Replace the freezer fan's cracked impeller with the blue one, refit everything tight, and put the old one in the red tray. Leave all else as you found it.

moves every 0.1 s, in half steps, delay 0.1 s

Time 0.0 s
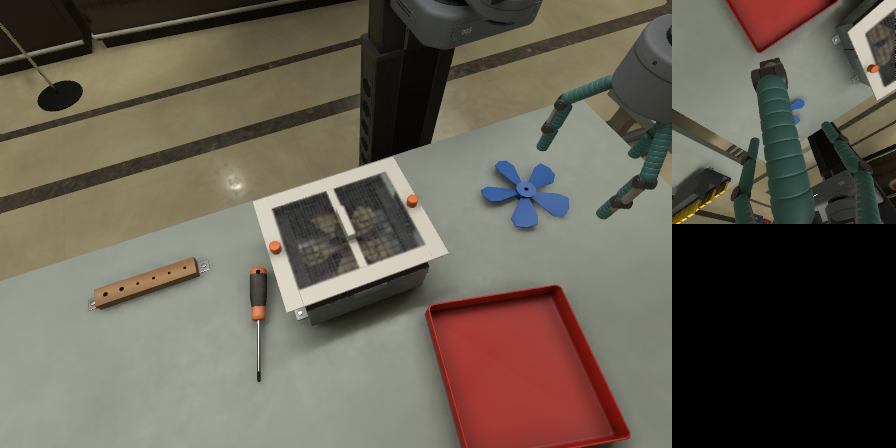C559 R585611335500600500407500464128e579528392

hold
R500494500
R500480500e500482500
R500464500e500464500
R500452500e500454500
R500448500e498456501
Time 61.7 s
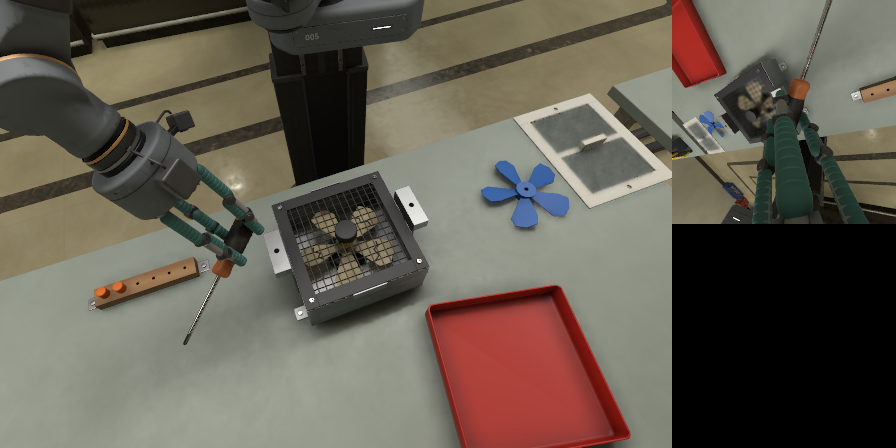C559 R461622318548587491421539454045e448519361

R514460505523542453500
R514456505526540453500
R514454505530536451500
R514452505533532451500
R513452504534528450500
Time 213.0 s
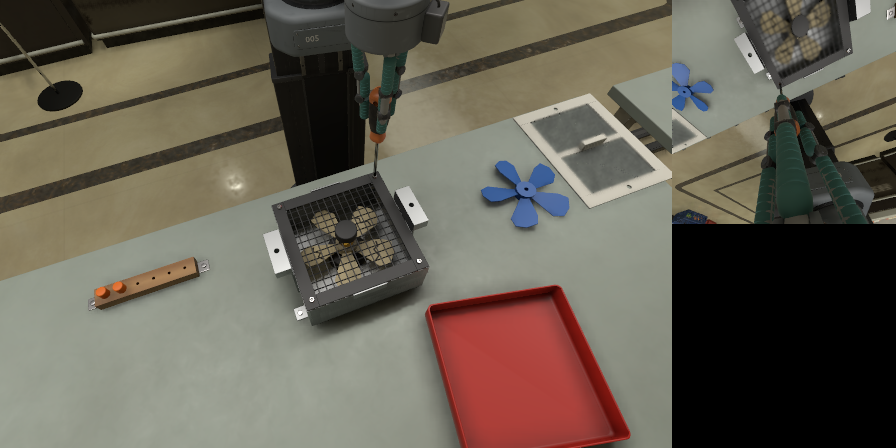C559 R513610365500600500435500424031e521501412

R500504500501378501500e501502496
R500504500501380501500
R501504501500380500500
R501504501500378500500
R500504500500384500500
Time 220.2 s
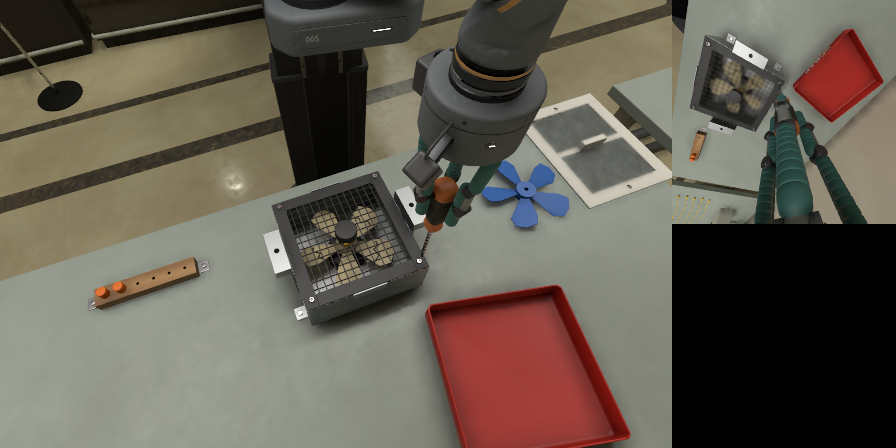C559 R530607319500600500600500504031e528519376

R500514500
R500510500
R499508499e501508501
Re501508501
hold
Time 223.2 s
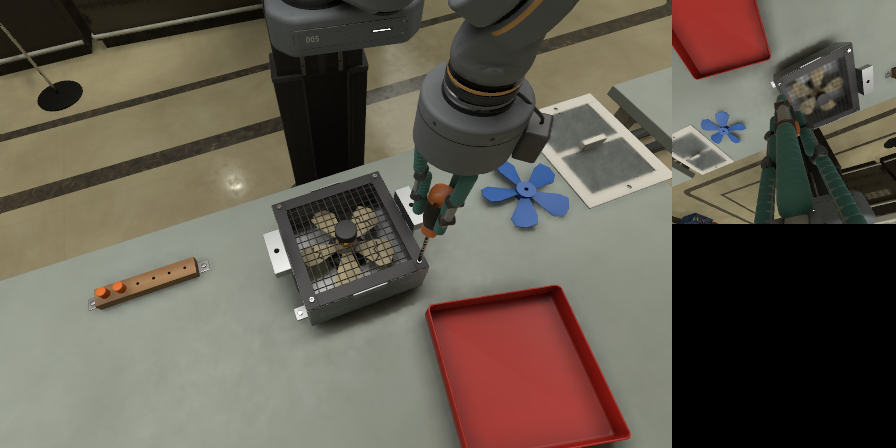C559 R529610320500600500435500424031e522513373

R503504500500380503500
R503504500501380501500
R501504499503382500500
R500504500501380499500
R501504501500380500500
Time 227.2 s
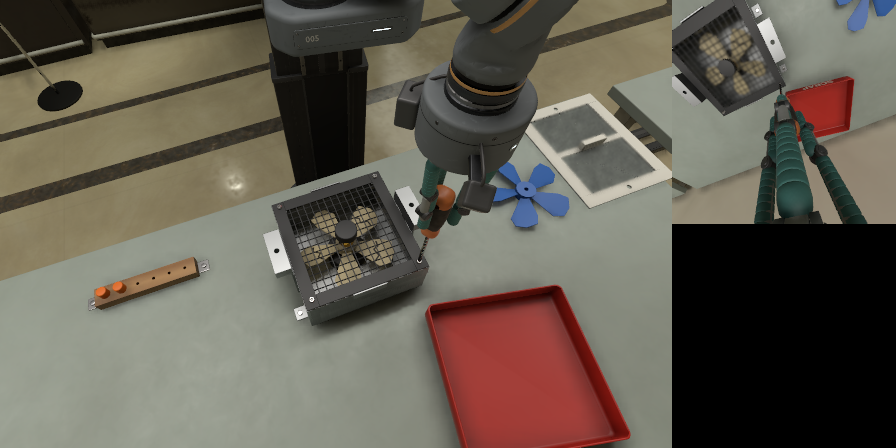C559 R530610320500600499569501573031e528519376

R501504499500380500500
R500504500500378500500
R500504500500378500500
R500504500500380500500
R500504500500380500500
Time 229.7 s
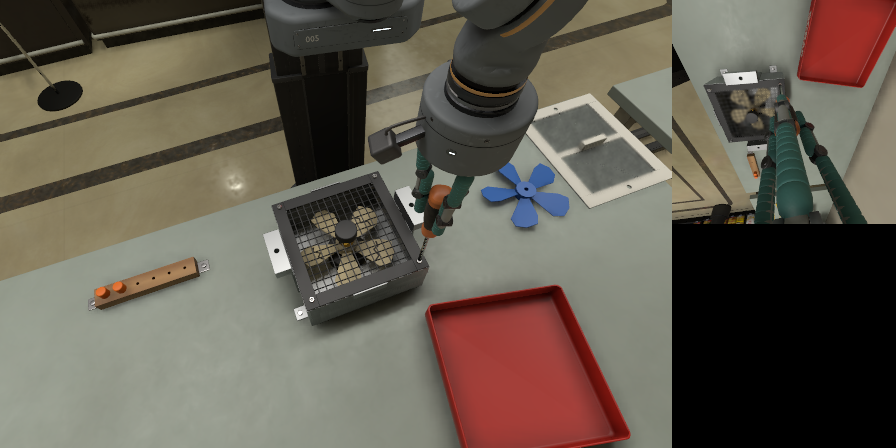C559 R530610319499600500586500448031e520511372

hold
R500500500
R500498500500506500500
R500496500500548500500
R499496501500592500500
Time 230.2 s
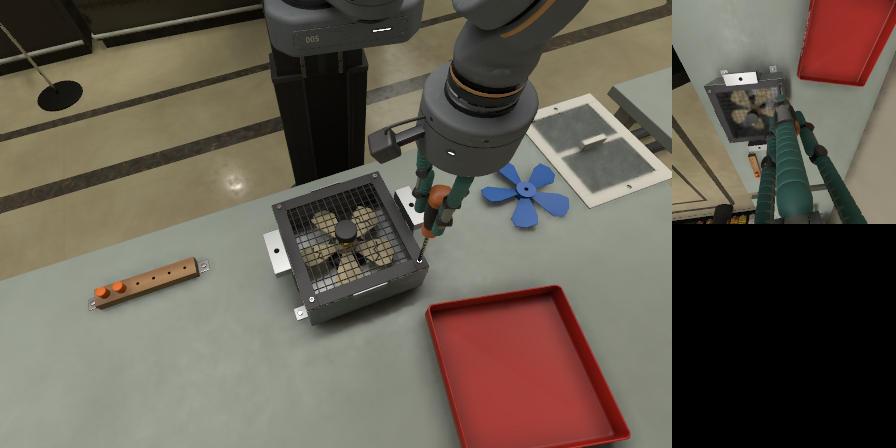C559 R530610319500600500577501437031e520511372

R499498501500614500500
R500500500500618500500
R500500500500618500500
R500500500500618500500
R500500500500618500500
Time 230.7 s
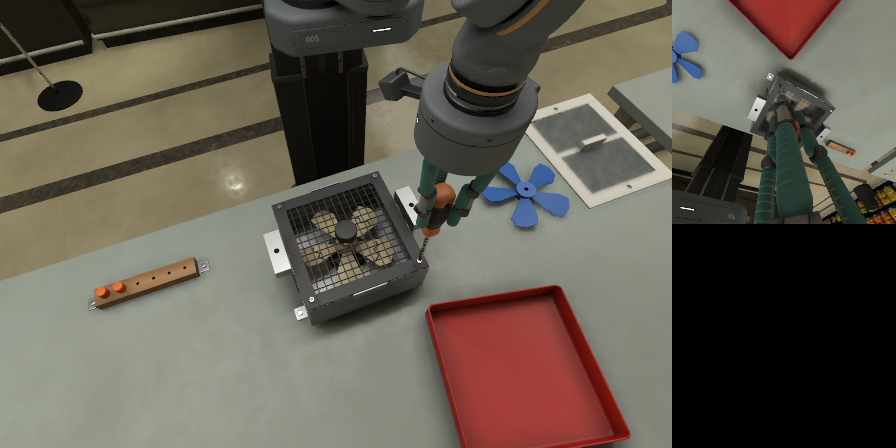C559 R530610319500600501481501402031e522512373

R500500500500618500500
R500500500500618500500e512508508
R501500501500618500500
R501498501500618500500
R501500501500618500500
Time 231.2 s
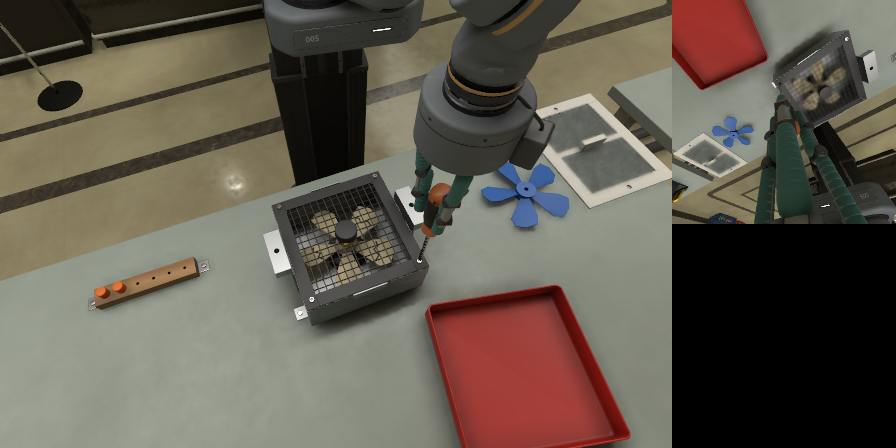C559 R530610320500600500404500472031e524514374

R500500500499618499500
R500500500499618499500
R501500501500618500500
R501500501500620500500
R501500499500620500500
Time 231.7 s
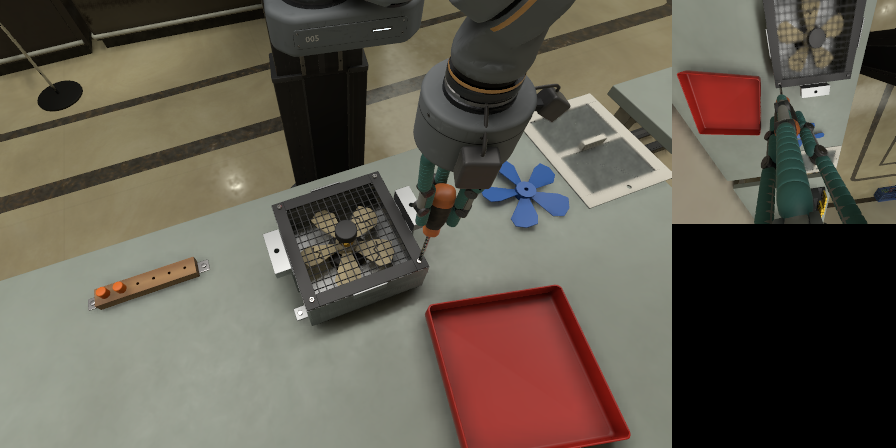C559 R530610320500600500432500573031e526515375

R501500499501618499500e507514504
R500500500500618500500
R500500500500618500500
R500500500500618500500
R500500500500618500500
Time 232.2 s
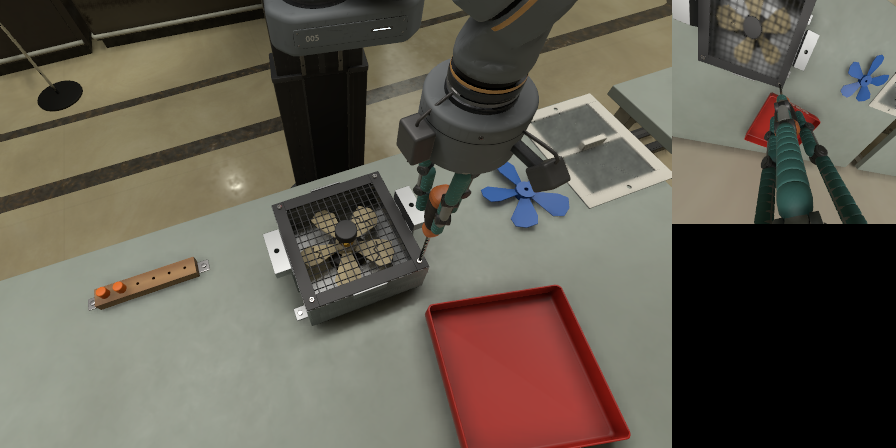C559 R530610319500600500534500594031e527518376

R500504500500618500500
R501506499500602500500
R501506499500520500500
R501506499500434500500
R500506500500390500500
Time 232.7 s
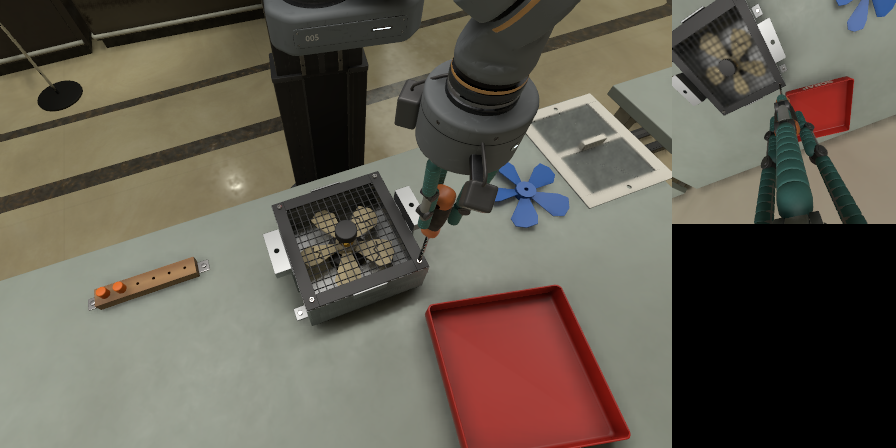C559 R530610319499600500569501573031e528519376

R500504500500380500500
R500504500500378500500e497498500
R500504500500380500500
R500504500500380500500
R500504500500378500500
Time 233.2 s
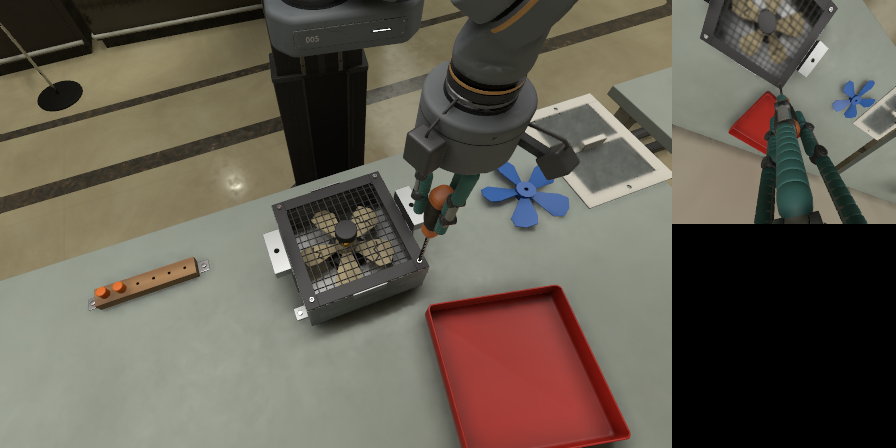C559 R530610320500600499467501594031e527517376

R500504500501378499500
R500504500501380499500
R500504500500380500500
R500504500500380500500
R501504499500378500500
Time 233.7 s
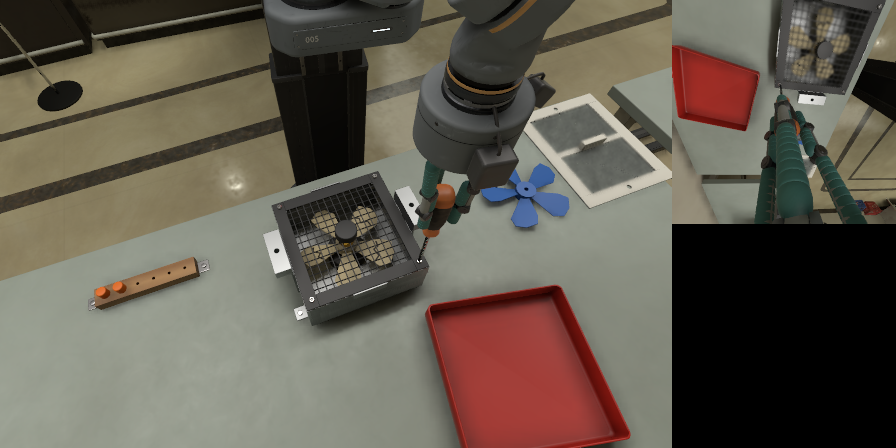C559 R530610320500600499401500514031e525515375

R501504499501378501500
R501504499500380500500
R499504499501380499500e496498496
R499504499501380499500
R501504499500378500500
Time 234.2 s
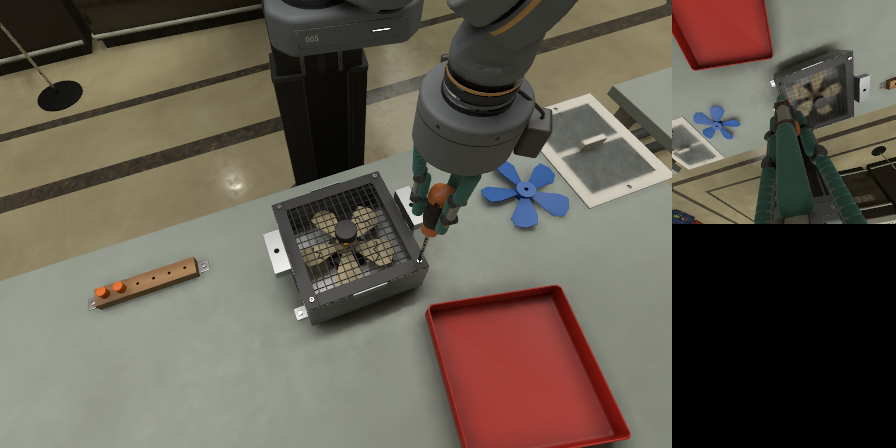C559 R529610319501600500443501418031e523513373

R503504500499378501500
R500504500500380500500
R500504500500380500500
R501504499500380500500
R501504499500378500500
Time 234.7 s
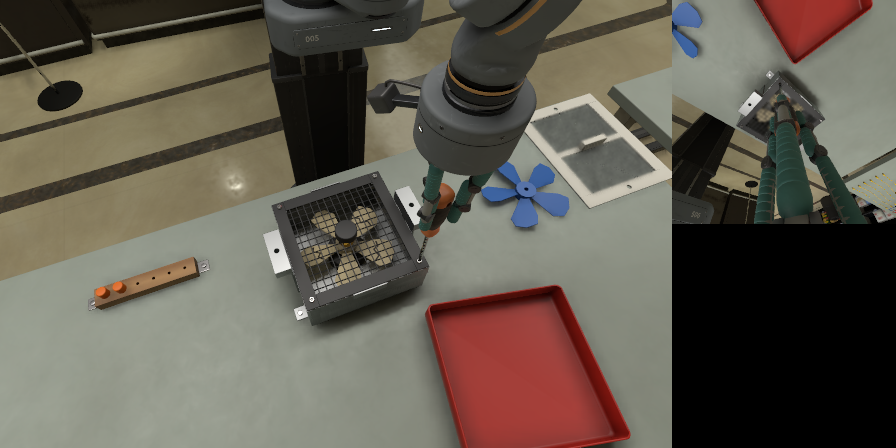C559 R530610319500600500547500412031e521511372

R501504499500386500500
R500504500500428500500
R500504500500472500500
hold
hold
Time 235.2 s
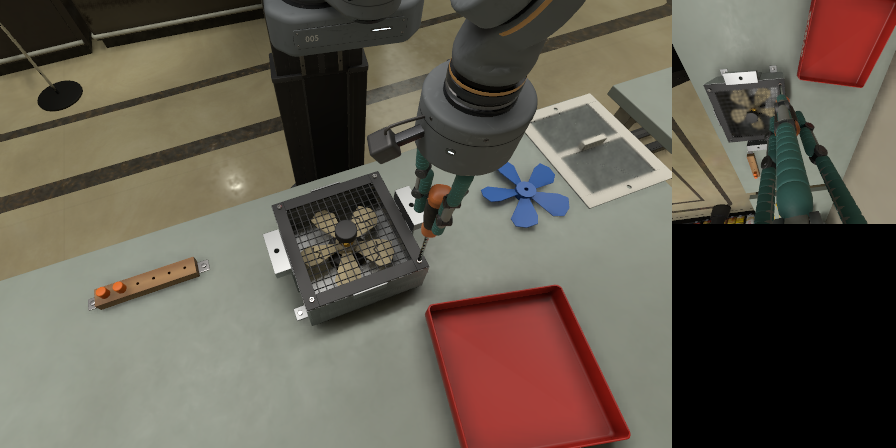C559 R530610319500600500586500448031e519511371

R500500500
R500498500500508500500
R500496500500548500500
R500496500500592500500e511506505
R499498501500614500500
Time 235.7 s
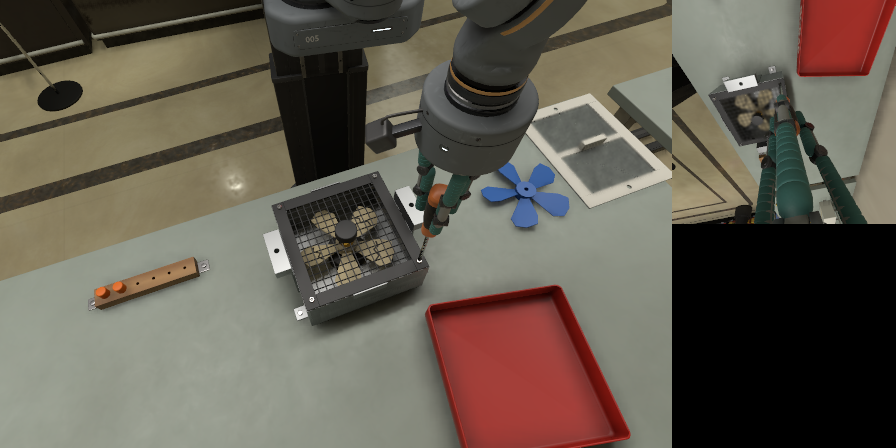C559 R530610319500600500563500422031e520511372

R499500501500618500500
R500500500500618500500
R500500500500618500500
R500500500500618500500
R500500500500618500500
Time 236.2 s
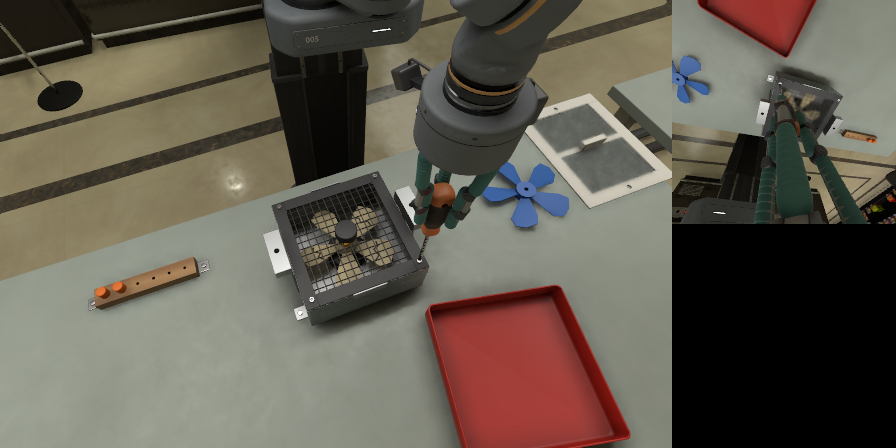C559 R530610319500600500459500409031e522513373

R501500501500618500500
R501500501500618500500e513508510
R501500501500618500500
R501500501500618500500
R500500500500618500500
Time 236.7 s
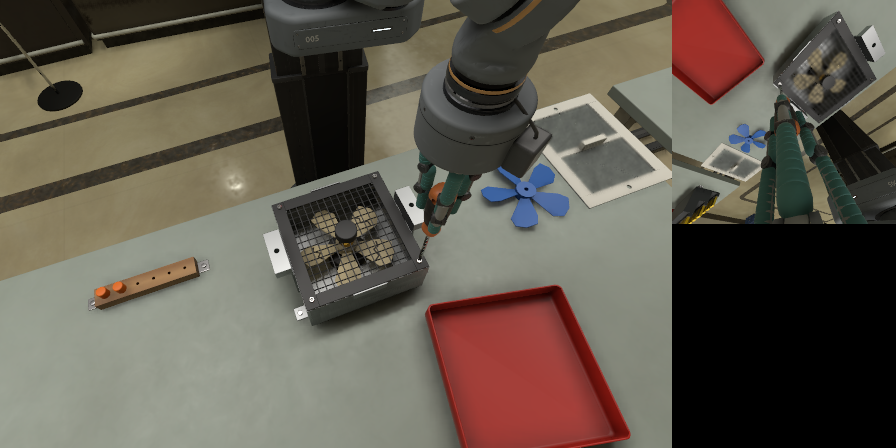C559 R530610320500600500400500494031e525514374

R500500500499618499500
R500500500499618499500
R503498500500618500500
R501500499500618500500
R501500499500618500500
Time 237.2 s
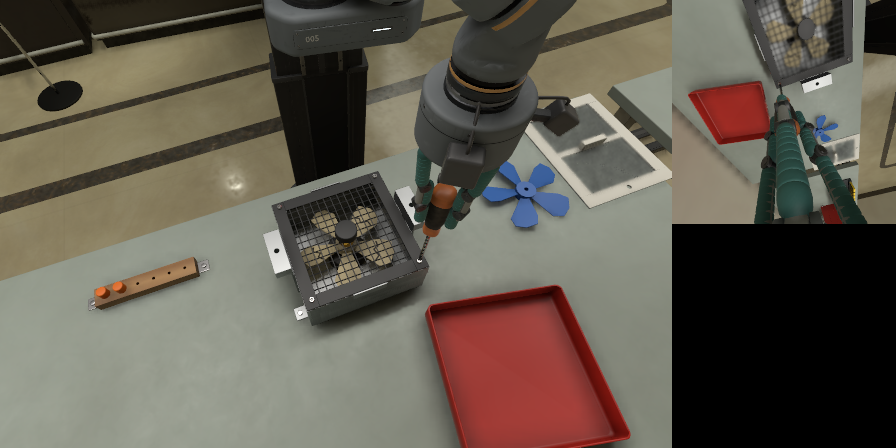C559 R530610320500600500449500586031e526516375

R500500500499618499500
R500500500499618499500e506512506
R500500500500618500500
R501500499500618500500
R500504497500618500500
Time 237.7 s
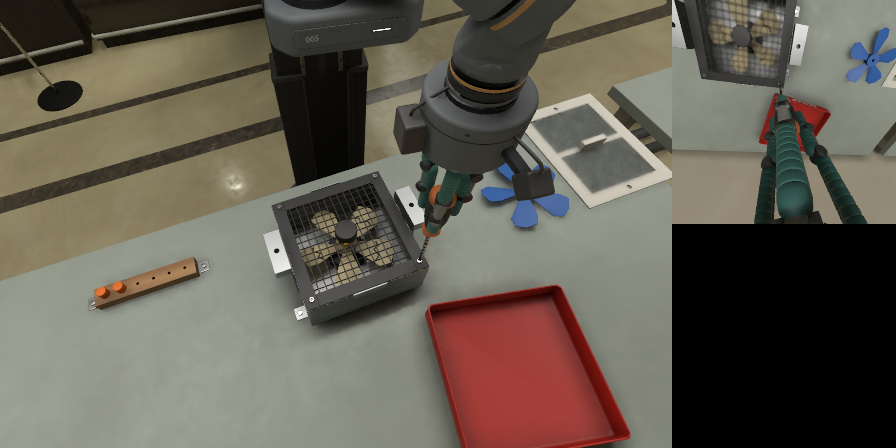C559 R530610319500600500553500585031e527519376

R499506499500602500500
R500506500499522499500
R500506500499434499500
R501506499500390500500
R501506499500380500500
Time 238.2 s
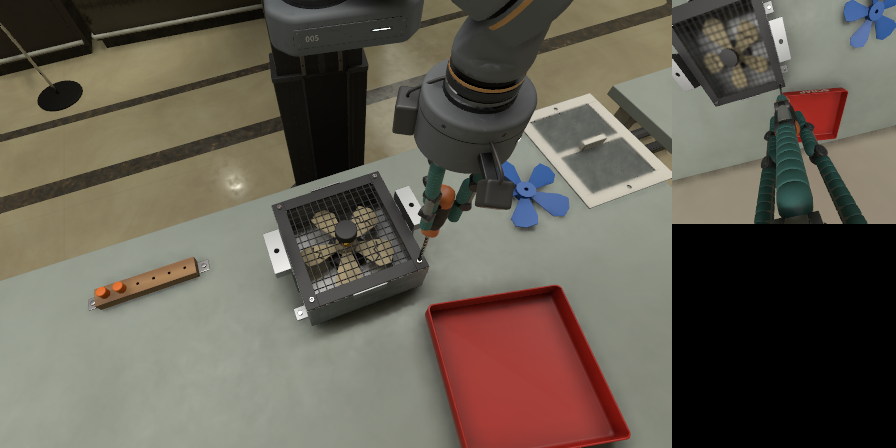C559 R530610319500600500551500586031e527519376

R503504500500380500500e500498500
R501504501500380500500
R501504501500378500500
R500504500500378500500
R500504500501380499500
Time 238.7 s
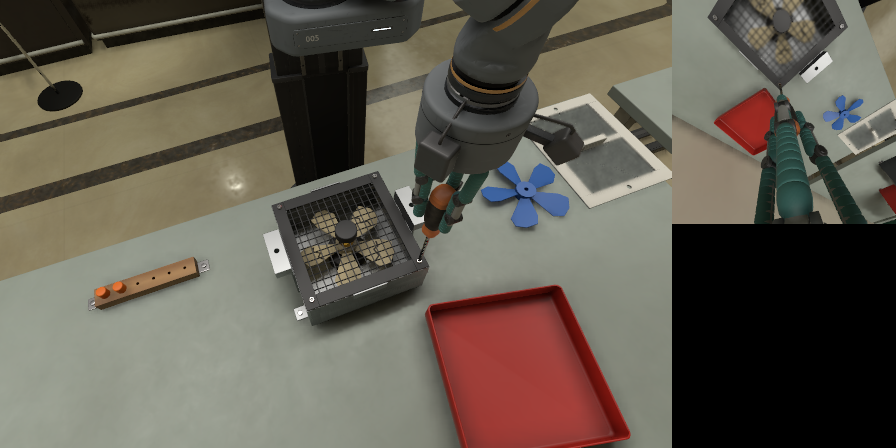C559 R530610320500600499447500585031e527517376

R500504500501380499500
R500504500500378500500
R500504500500378500500
R500504500500378500500
R500504500500380500500
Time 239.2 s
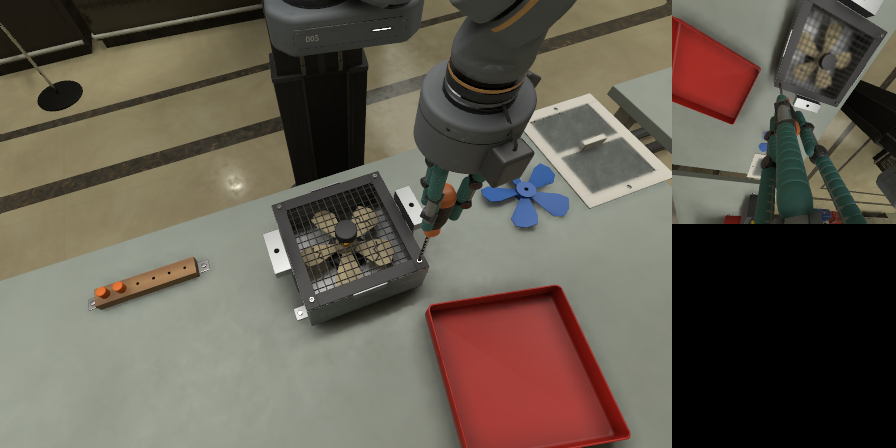C559 R530610320500600499400500491031e525514375

R500504500500380500500
R500504497501380501500e496500493
R500504497501378501500
R500504500500380500500
R500504500500380500500
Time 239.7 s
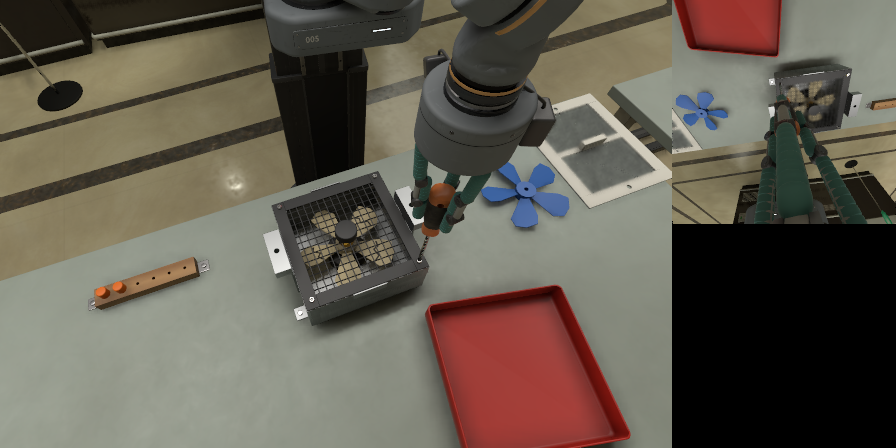C559 R530610320500600500462500408031e523513373

R499504499500378500500
R500504497500378500500
R501504499500380500500
R501504499500380500500e496498496
R500504500500386500500
